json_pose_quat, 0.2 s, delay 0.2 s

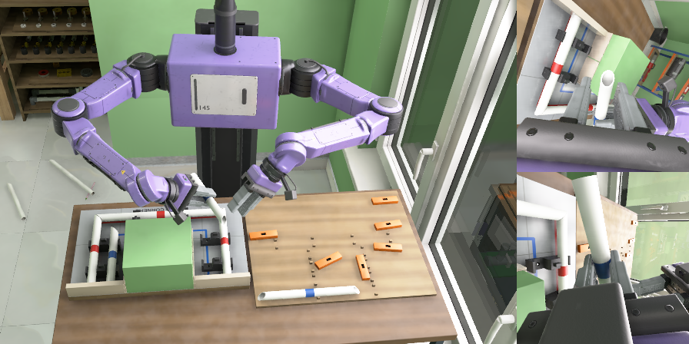R 462 -32 183, -42 72 -56, -28 48 83, 21. L 528 53 213, 32 -61 -72, 34 -64 69, 33. Base. Camera 1578 57 1349, -72 3 -69, 0 100 4
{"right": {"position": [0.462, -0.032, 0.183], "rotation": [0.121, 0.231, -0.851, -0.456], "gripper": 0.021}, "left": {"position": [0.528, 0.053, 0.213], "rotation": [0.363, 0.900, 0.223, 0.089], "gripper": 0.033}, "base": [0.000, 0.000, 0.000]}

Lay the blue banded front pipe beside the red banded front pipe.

{"right": {"position": [0.472, -0.031, 0.177], "rotation": [0.214, 0.494, -0.771, -0.341], "gripper": 0.000}, "left": {"position": [0.586, 0.140, 0.154], "rotation": [0.185, 0.854, 0.476, 0.102]}}
